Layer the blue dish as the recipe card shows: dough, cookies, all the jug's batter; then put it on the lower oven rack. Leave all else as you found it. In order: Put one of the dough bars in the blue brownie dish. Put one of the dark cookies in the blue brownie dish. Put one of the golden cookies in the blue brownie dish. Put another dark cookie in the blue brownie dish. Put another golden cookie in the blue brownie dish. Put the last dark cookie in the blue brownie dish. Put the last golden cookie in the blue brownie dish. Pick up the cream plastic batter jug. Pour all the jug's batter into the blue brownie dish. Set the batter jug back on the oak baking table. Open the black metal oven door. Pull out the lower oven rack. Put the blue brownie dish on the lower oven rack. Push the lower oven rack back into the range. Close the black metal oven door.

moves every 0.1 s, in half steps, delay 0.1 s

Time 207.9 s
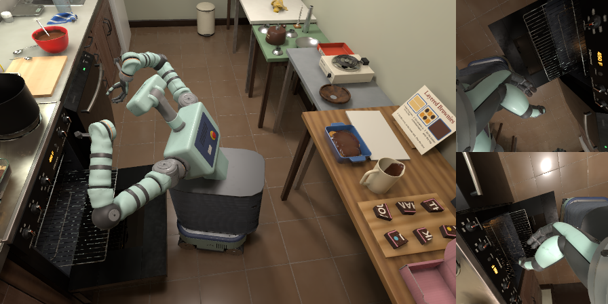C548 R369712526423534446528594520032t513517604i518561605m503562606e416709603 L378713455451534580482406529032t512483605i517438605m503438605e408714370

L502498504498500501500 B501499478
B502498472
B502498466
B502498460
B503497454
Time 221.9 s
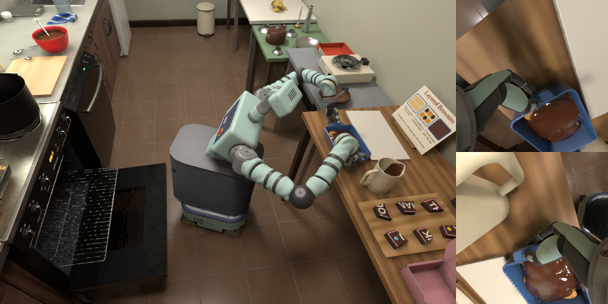C548 R659736458584534542470594485003t512531604i518546605m502547606e579723398 L651736518538534414514406468003t512469604i517453605m500453606e615726611

Rt505526487i498481490m502488494
R497492499t504523490i499483492m500489495 L497494499
R497486499t505526487i500481490m501488493 L497486499
R497472499t505524489i499481491m500488494 L497472499i499523487m504516491
R496454500t505527487i498478489m500486493 L496454500
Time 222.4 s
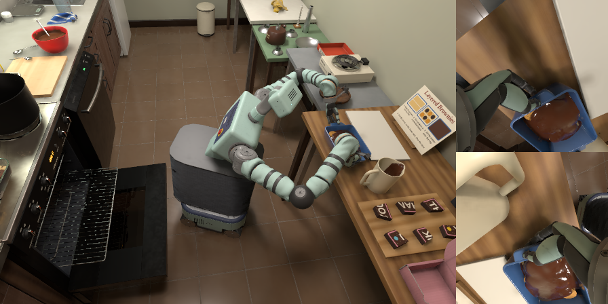C548 R659735458584534543469594485003t513532604i518547606m505548606e579722399 L651735518538535414514406468003t512468603i517453606m500453606e615725610

R490438498500502500500t505529484i497476487m499485492 L494442501
R489432497t505531483i497475486m501484491 L496434500499502498500
R486438496499506498500 L502440495500508500500
R480452488500512500500t506530483 L507448492500512500500
R475462484500518500500 L511460487500516500500
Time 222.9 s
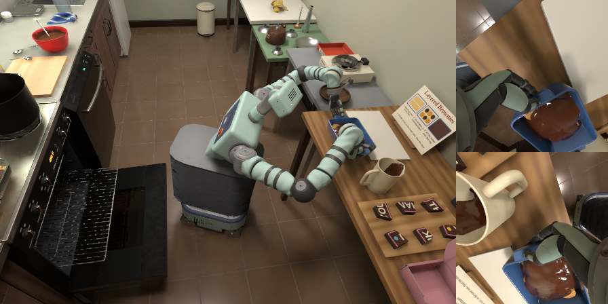C548 R658721457585534539469594486003t512532604i518547606m504548606e578714401 L652721517534535413513406468003t513468603i518452606m504452606e617719605

R469470480499522498500 L514470484499520498500
R466476479500522500500 L515476481499522498500
R467476481500520500500 L515476481500520500500
R472480485500518500500 L513480482500516500500
R479484491500514500500 L508484489499512498500
